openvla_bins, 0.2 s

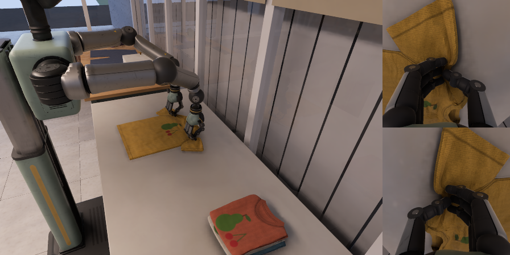R 19 46 1271, -3 85 53, -90 21 -38, 0, tips 0 1 135, 23 8 142, 0 14 144, -23 8 141. L -100 -91 1475, -4 84 55, 89 -22 40, 0, tips 0 1 136, 23 -8 142, 0 -15 144, -23 -9 142. Base. Camera 754, 1 -83 -55

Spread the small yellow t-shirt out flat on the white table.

128 129 129 128 128 128 0 128 121 133 128 132 131 128 131 130 128 131 130 128 129 128 128 128 128 0 128 135 133 128 125 129 128 125 130 128 125 129 128 128 128
